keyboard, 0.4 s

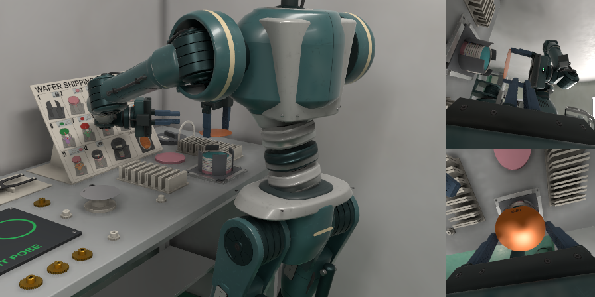R -5 394 1510, -1 100 2, 51 -1 86, 99. L -127 360 1502, 100 -1 8, -1 -100 1, 12. Base. Camera 533, 1 29 96, 100 -4 0

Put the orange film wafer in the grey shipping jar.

R> d1 f38 s1 i1 j1 x3 L> a1
